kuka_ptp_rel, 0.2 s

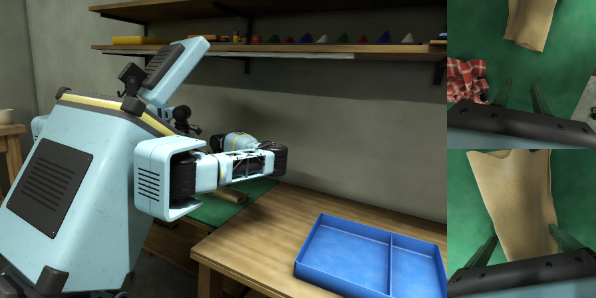R joints 121 24 -93 96 88 -87 -17, 518 -81 19, 1 0 -100, 100 -2 1, 108. L joints 126 33 -83 97 95 -96 -27, 527 132 110, -1 -5 -100, -100 5 1, 39. Torso joints 321. Base. Camera -428 -712 513, 81 53 -27, 56 -83 5

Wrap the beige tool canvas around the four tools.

R: PTP_REL {A1 -0.14, A2 -0.01, A3 -0.08, A4 -0.03, A5 -0.14, A6 0.12, A7 -0.01}
